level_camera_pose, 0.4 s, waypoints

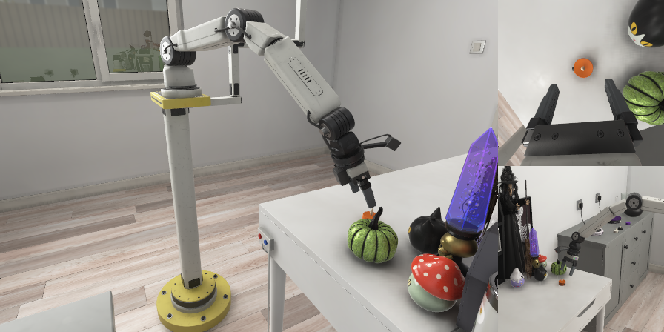R 264 303 620, 42 90 5, 12 0 -99, 68. Camera 1137, 0 35 94, 100 1 0
R566576405542590505512500401068

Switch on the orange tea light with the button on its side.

R567578405542590505512500401068
